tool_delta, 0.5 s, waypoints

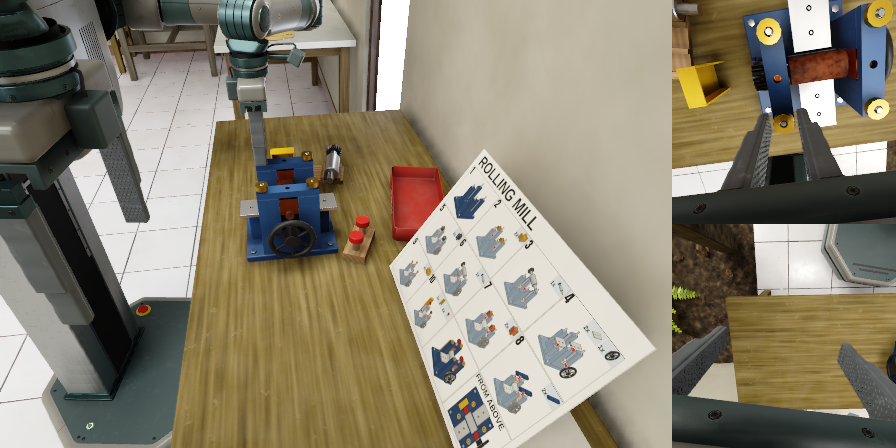R -219 286 315, 0 100 0, 2 0 100, 128. L -154 441 789, -1 100 0, 15 1 -99, 31. Base. Camera 1424, 0 62 79, 100 0 0

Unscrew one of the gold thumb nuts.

R500500500 L500500501500501644500 B500500500
